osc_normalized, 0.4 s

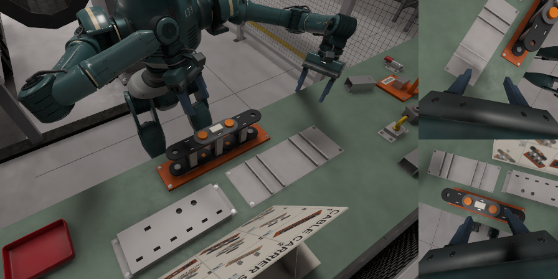R 375 -56 253, 35 20 -92, 50 -87 0, 70. L 466 313 188, 13 -36 -92, -94 -34 0, 72. Base. Camera 861 -312 746, -55 33 -77, 52 85 -1

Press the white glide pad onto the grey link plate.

done
